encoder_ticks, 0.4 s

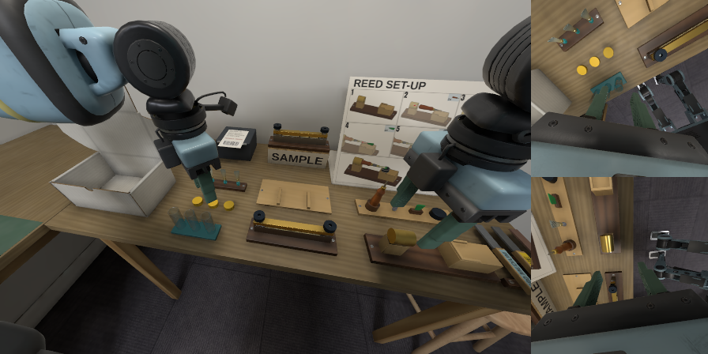R joints 147 46 -87 118 -69 99 155, 436 -186 152, 0 0 -100, -99 -15 0, 63. L joints 154 41 -100 113 113 -90 25, 460 167 138, 0 -1 -100, -70 -71 1, 40. Torso joints 255. Base. Camera 242 13 382, 74 12 -67, 16 -99 0
3718,2567,1061,3388,1264,3172,3816,63,3801,2518,915,3333,3335,1027,2338,40,255,0,0,2048

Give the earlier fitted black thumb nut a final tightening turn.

3742,2651,1081,3408,1291,3219,3765,66,3829,2430,850,3315,3349,1110,2956,40,254,0,0,2048
